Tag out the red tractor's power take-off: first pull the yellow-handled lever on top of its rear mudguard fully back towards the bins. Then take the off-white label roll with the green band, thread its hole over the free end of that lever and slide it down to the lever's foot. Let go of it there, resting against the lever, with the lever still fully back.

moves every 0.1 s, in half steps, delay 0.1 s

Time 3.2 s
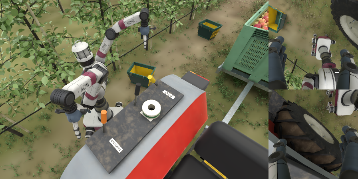C551 R416675336500600500501500600126t500425645i523574647m500574647r477574647e435651406 L512675525500600500499500400126t500576645i523426647m500426647r477426647e443656534

hold
R498496501 L498494501
R496484499e490482503 L496482499e494484487
R496470499499500498500e483464505 L496466499499500498500e492468479
R494456500e481454506 L496452499e498464480
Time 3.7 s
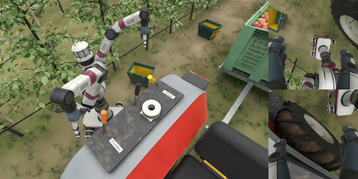C551 R416672336500600500501500600126t500425645i523574647m500574647r477574647e433647406 L511671525501600500499500400126t500576645i523426647m500426647r477426647e442652532

R496448501e484454501 L498446501e512472476
R504448501e487454499 L504452501e510468476
R508454500e490454501 L506458498e502462477
R504454499e490454503 L502458499e499458484
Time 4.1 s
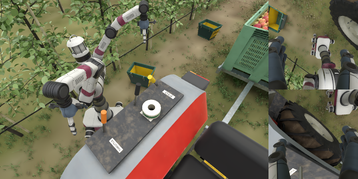C551 R416661336500600500501500600126t500425645i523574647m500574647r477574647e430637406 L511661525501600500499500400126t500576645i523426647m500426647r477426647e443645527

R500454500e492454502 L500456500e500458492
R502454501e494454502 L502456501e500458500
R504456501501500502500e496454501 L504454501e499456504
R502456501e496454501 L502452499e497454505
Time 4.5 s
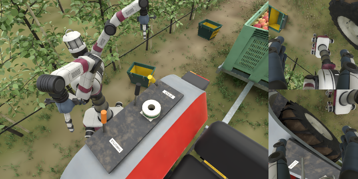C551 R416651336500600500501500600126t500425645i523574647m500574647r477574647e429627407 L511651525502600500499500400126t500576645i523426647m500426647r477426647e444636526

R500458500e497454503 L500454500e499454504
R500466500e499456504 L498464501e493450504
R500480500e499472504 L501480502e493466504
Re499490502 Le496488501
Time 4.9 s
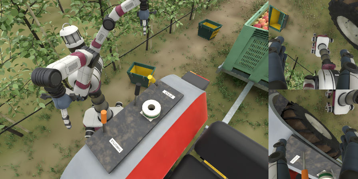C551 R416644336500600500501500600126t500425645i523574647m500574647r477574647e429619408 L511644525501600500499500400126t500576645i523426647m500426647r477426647e443627527

hold
hold
hold
hold
R509494493498490509500
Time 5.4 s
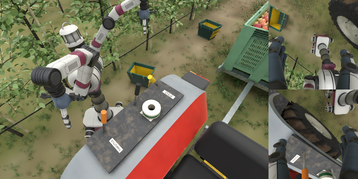C551 R416644336500600500501500600126t500425645i523574647m500574647r477574647e428619408 L511644525501600500499500400126t500576645i523426647m500426647r477426647e443627527

R520486484495476520500
R536476473491458534500
R548466465489444543500
R561456460485430550500
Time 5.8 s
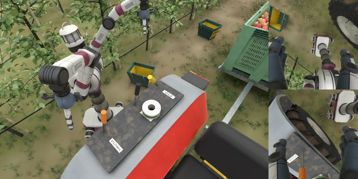C551 R421640332483598494478502598126t500425645i523574647m500574647r477574647e432621405 L511644525501600500499500400126t500576645i523426647m500426647r477426647e443627527

R573446456484422552500
R581440456484418552500
R586436459483414551500
R591434463484410546500
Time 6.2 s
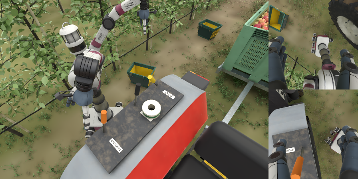C551 R436628322458584466429493570126t500425645i523574647m500574647r477574647e438624404 L511644525501600500499500400126t500576645i523426647m500426647r477426647e443627527

R595432469485408542500
R599430476485408535500
R603428481486406531500
R605428491482404526500
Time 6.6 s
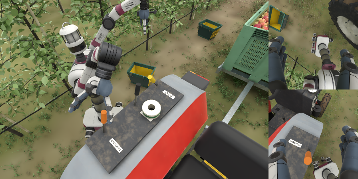C551 R457614315470568433405472514126t500425645i523574647m500574647r477574647e437623404 L511644525501600500499500400126t500576645i523426647m500426647r477426647e443627527

R606426499479402523500
R607424511474402520500
R608424521470404519500
R611424533463408517500
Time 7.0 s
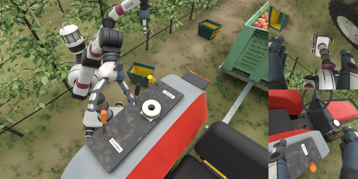C551 R480598316513554417423452457126t500425645i523574647m500574647r477574647e429619405 L511644525501600500499500400126t500576645i523426647m500426647r477426647e443627527

R612424543454410515500
R612428555446416515500
R609430567438424516500
R607436577430432516500
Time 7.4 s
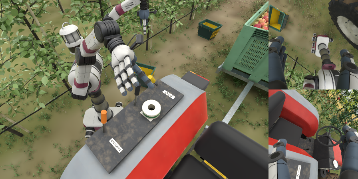C551 R505582326557531424465426443126t500425645i523574647m500574647r477574647e423616406 L511644525501600500499500400126t500576645i523426647m500426647r477426647e443627527

R608444579422440512500
R607452584421448506500
R606460586424454497500
R601474585439454482500
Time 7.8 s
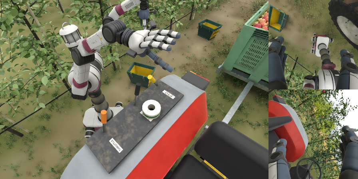C551 R528570343583501445490402483126t500425645i523574647m500574647r477574647e423616406 L511644525501600500499500400126t500576645i523426647m500426647r477426647e443627527

R595488583458452470500
R572498571486456458500
R549506561511458451500
R525516559533460447500
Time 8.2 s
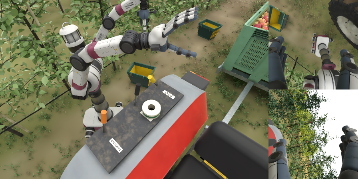C551 R546567360592470475469405500126t500425645i523574647m500574647r477574647e422617392 L511644525501600500499500400126t500576645i523426647m500426647r477426647e443627527

R505524561545462446500
R492532565551466446500e504522432 L500500500
R481536566556470449500e513520459
R473546558560478454500e518514484
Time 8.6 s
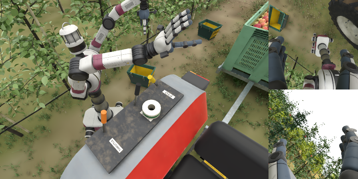C551 R547572373580442482440429462126t500425645i523574647m500574647r477574647e423620379 L511644525501600500499500400126t500576645i523426647m500426647r477426647e443627527

R465558552565486457500
R454574549568494462500
R445588547572500469500
R433606548577508484500
